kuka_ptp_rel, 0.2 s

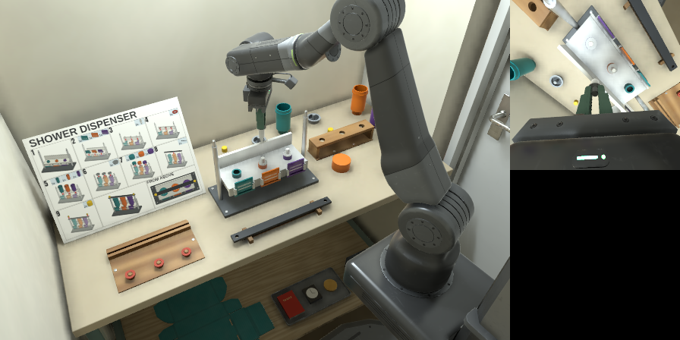R joints -16 37 75 0 67 -30, 593 85 205, 0 0 -100, -72 70 0, 11. Torso joints 511. Base. Camera -230 614 907, 63 -39 -67, -54 -84 -3

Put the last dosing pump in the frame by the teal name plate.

PTP_REL {A1 -5.38, A2 -0.10, A3 0.22, A4 0.00, A5 -0.13, A6 5.38}
GRIP(0.0)
